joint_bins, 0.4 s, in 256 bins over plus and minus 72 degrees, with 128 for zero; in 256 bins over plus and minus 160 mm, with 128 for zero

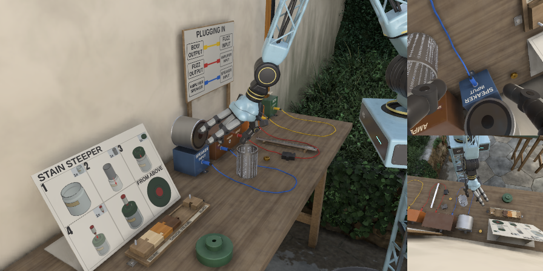R joints -11 26 -12 137 -6 -5 -35, 605 -19 193, 40 -7 -92, 70 67 25, 75, tips 0 -51 176, 30 125 157, 0 48 178, -30 124 157. Torso joints 649. Camera 452 1069 690, 21 -89 -40, -97 -22 -3

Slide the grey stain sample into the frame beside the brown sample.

142 125 131 131 144 129 148 127 128 128 128 128 128 128 128 128 128 128 128 128 128
